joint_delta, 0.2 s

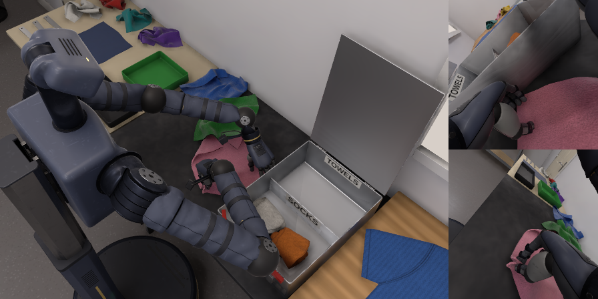R joints 42 53 -77 122 59 -46 -10, 359 -96 835, 0 0 -100, 26 97 0, 1, tips 15 32 125, 21 48 125, 8 49 126, -12 47 122, -28 49 110. L joints 60 -12 -76 40 88 -58 -60, 523 -184 820, 0 0 -100, 15 99 0, 43, tips 15 -18 125, 21 -76 125, 4 -76 125, -12 -76 122, -27 -78 109. Torso joints 736. Base. Camera -125 -738 2062, 41 46 -79, 73 -68 -1

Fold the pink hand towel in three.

R501500500499503500498499t503534485i498482491m497490494r500500500l500500500 L499493492482513507486501t500500500m500500500r500500500l500500500 B500500500
